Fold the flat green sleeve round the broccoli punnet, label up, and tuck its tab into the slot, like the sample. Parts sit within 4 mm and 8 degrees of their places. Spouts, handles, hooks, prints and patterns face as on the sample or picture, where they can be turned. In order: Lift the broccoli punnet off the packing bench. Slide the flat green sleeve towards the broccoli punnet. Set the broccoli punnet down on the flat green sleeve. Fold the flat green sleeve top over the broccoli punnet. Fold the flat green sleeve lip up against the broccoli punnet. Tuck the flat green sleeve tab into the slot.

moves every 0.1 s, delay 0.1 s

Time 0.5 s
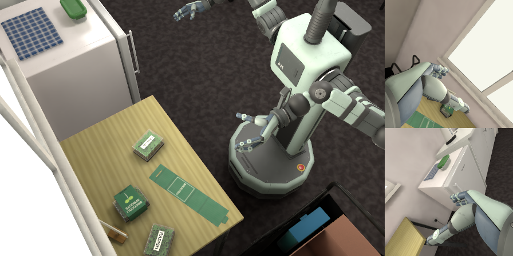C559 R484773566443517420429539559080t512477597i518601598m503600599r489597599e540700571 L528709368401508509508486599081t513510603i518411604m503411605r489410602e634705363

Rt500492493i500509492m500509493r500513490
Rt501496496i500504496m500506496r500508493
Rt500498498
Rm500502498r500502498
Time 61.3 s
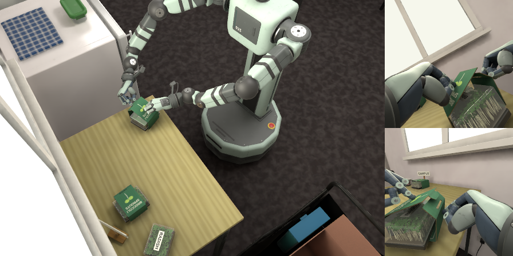C559 R423811466542557430427476436000t518537568i514541605m505537563r491534555e458750552 L444803452422562493551570550000t518463567i515462604m505463562r492466555e548753444

R501503500 Li500499500
R501503500i500499500 Li500499500
R501503500 Li499498501
hold
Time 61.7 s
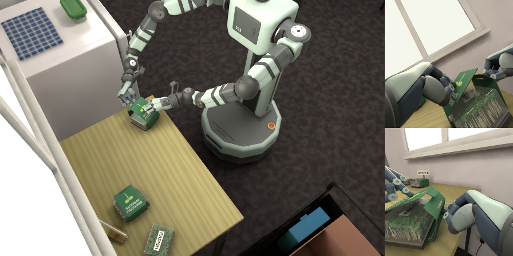C559 R423813466542557430427476436000t518537568i514540605m505537563r491534555e459752551 L444803452422562493551570550000t518463567i515462604m505463562r492466555e548753444

Li500499501
Li500499501
hold
hold
R503498500i500501500 L501500500500500499500
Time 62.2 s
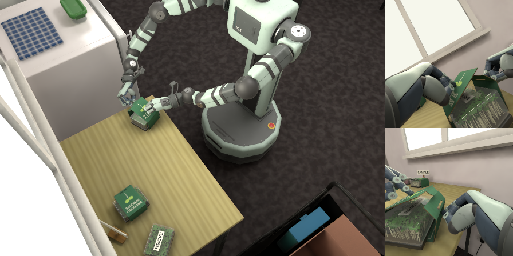C559 R423813466542557430427476436000t518537568i515539604m505537563r491534555e459752551 L444803452422562493551570550000t518463567i515461604m505463562r492466555e548753444

L500501501499500497500
R503498500i499502501 L500502501498500497500
R504498499i499502501 L500502501498500497500
L501502501498499497500
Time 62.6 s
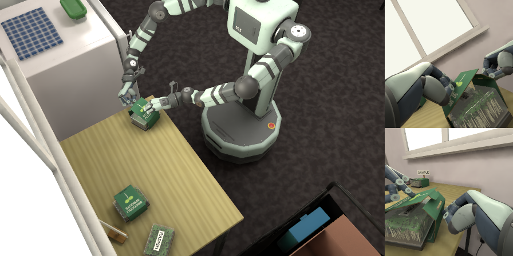C559 R424813465542557430427476436000t518537568i514540605m505537563r491534555e459751551 L443805452424565492554569548000t518463567i515461604m505463562r492466555e548753444

R504499499i500501500 L501501501498499497500
L501501501498500497500
R502498500 L501501500
R501498501 L502501500499500498500
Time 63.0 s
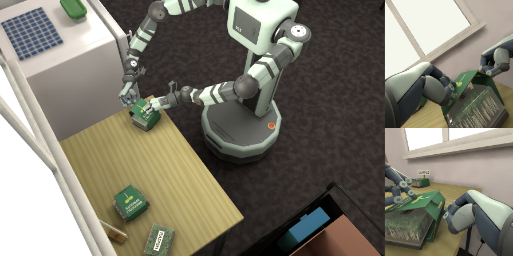C559 R424813465542557430427476436000t518537568i515539604m505537563r491534555e459751551 L443805452427568490556568547000t518463567i515461604m505463562r492466555e547752445

R500499501i500501500 L502502500i499498501
L501502500499500499500
L501502500499500499500i499498501
R502499500 L502501500499500499500
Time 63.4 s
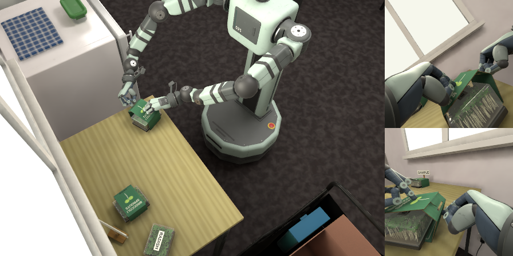C559 R424813465542557430427476436000t518537568i515538604m505537563r491534555e459752551 L443806452428569489558567546000t518463567i514459605m505463562r492466555e547752445

L502501499499500498500
R502499500
L501501500500500499500
R501499500i499502501 L501502500
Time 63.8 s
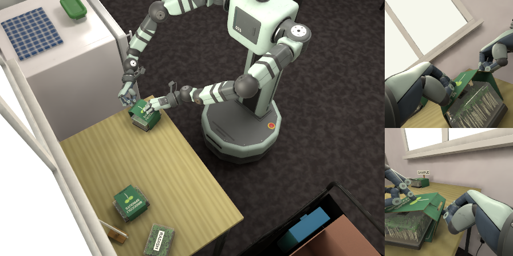C559 R424813465542557430427476436000t518537568i515538604m505537563r491534555e459752551 L444806452430570488559567545000t518463567i514460605m505463562r492466555e547751444

hold
Ri499504501
Ri499504501
Ri499504501
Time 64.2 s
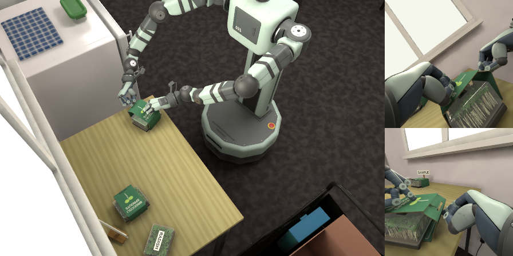C559 R423813466542557430427476436000t518537568i515539604m505537563r491534555e459752551 L444807452430570488559566545000t518463567i514460605m505463562r492466555e547752444

hold
R503498500i499505501
hold
R503498499i499505501 L502501499499501500500
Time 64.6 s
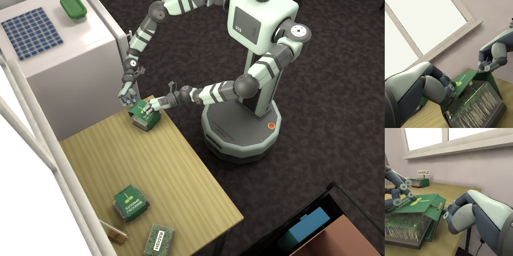C559 R424813465542557430427476436000t518537568i514540605m505537563r491534555e459751551 L444807452430571488559566545000t518463567i514460605m505463562r492466555e547752445

Ri499505501
R503498499
Ri499505501
L502500500
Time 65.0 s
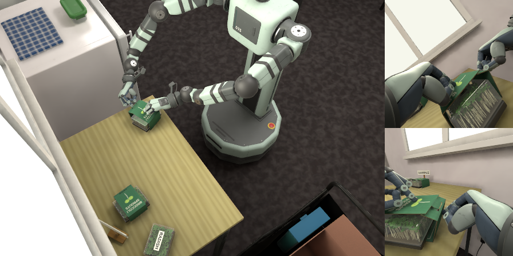C559 R424813465542557430427476436000t518537568i514541605m505537563r491534555e459751551 L444807452430570488560567544000t518463567i514460605m505463562r492466555e547751444

R503498499 L502501500500500499500
Ri499504500
Ri499504500
Ri499504500
Ri499504500
Ri499504500
Ri499505500
L501500500499500501500
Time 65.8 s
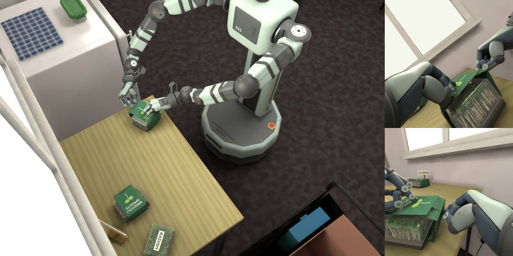C559 R424812465542557430427476436000t518537568i514541605m505537563r491534555e459751551 L444807452431571488560566544000t518463567i514459605m505463562r492466555e547751444

L501499500
R503498499i499505501
R504498499 Li500499500
R504498499 L501499500501500501500
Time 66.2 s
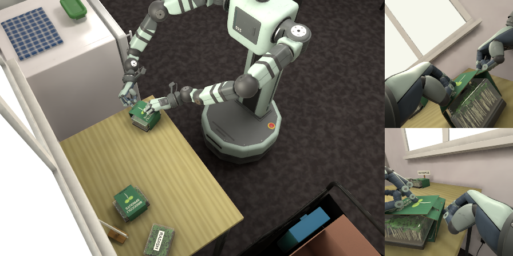C559 R425812465542557430427476436000t518537568i514542605m505537563r491534555e459750551 L444807452430571487560567544000t518463567i514460605m505463562r492466555e547751444

R504498499
Ri499504500 L502500501500500500500
R503498499i499504500 L501501501
R503498499i499504500
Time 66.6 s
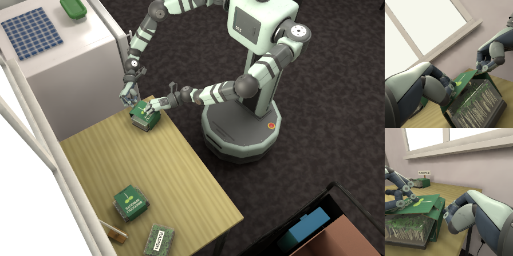C559 R425812464542557430427476436000t518537568i514543605m505537563r491534555e459750551 L444807451430570488559567544000t518463567i515460604m505463562r492466555e547751444

R504498498i499504500
Ri499504500 L500502501500500499500
R503499499i499504500 L500502502i499498500
R503499500i499504500 L500500502499500499500
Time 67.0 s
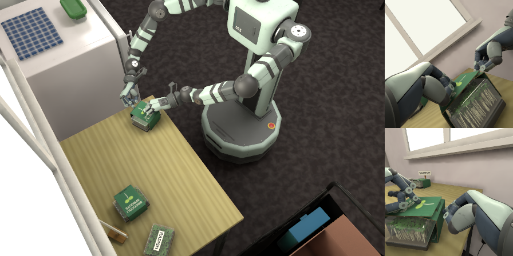C559 R426812464542557430427476436000t518537568i514543605m505537563r491534555e459749550 L444808452431571487560567544000t518463567i515460604m505463562r492466555e547752445

Ri499504500 L500500501i499497500
Ri499503500 L501501501499500499500i499496500
Ri499503500 L501502501499500498500
Ri499503500 Li499496500
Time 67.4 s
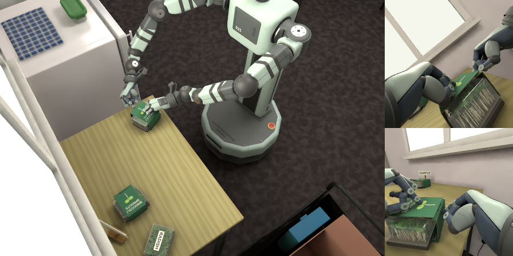C559 R426812464542557430427476436000t518537568i514543605m505537563r491534555e459749550 L443808452432572486562566543000t518463567i514459605m505463562r492466555e547751445

Ri499503500 L501502500i499496500
Ri499503500 L501503500499500499500i499496500
Ri499503500 Li499495500
Ri499502500 Li499496500
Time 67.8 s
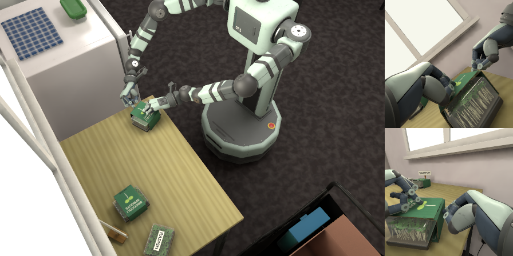C559 R426812464542557430427476436000t518537568i514543605m505537563r491534555e459749550 L443808452433573485562566542000t518463567i514458605m505463562r492466555e546751445

Li499496500
Li499496500
Li499496500
R500499501 L502499499i499496500
R497498503 L503496498i499496500
R493494508i499502500 L508490497i499496500
R491489513i500499500 L514484496i499496500
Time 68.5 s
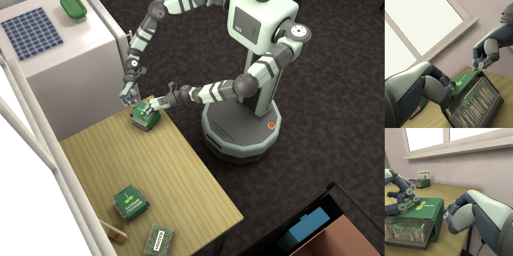C559 R424811465542557430427476436000t518537568i514542605m505537563r491534555e458749552 L445807452433573486563566542000t518463567i514458605m505463562r492466555e547750444

R491482516 L523479496i500501500
R491478519 L530477495i500502500
R491477520 L532477494e523481480
R491478520 L531478494e524483482
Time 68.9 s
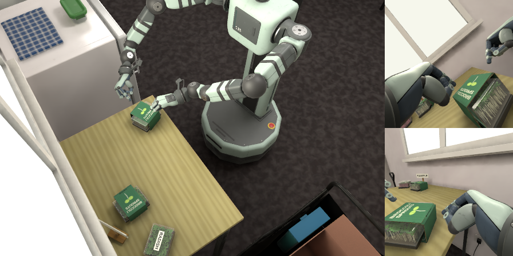C559 R420803473542557430427476437000t518537568i514541605m505537563r491534555e456742558 L456798449433573485562566542000t518463567i514460605m505463562r492466555e556740436

R492481517i500499500 L526481495
R495485513 L520485496
R498492507 L512493498
R500497502
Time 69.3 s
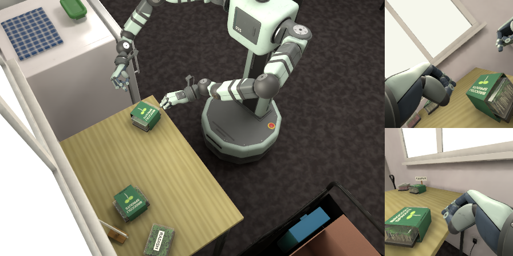C559 R417797479542557429427476436000t518537568i514540604m505537563r491534555e455737562 L464792448433573486562566543000t518463567i514460605m505463562r492466555e563735431

hold
hold
hold
hold
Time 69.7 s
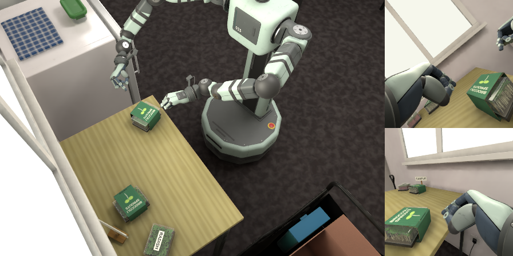C559 R417797479542557430427476436000t518537568i514540604m505537563r491534555e455737562 L464792448433573486562565543000t518463567i514460605m505463562r492466555e563735431

hold
L501499500
hold
hold
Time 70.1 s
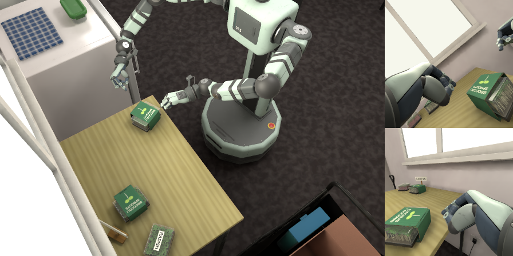C559 R417797479542557430427476436000t518537568i514540604m505537563r491534555e455737562 L464792448433573486562565543000t518463567i514460605m505463562r492466555e563735431

hold
hold
hold
hold
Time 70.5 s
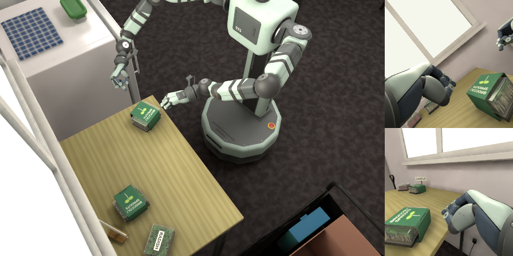C559 R417797479542557430427476436000t518537568i514540604m505537563r491534555e455737562 L464792448433573486562565543000t518463567i514460605m505463562r492466555e563735431

done
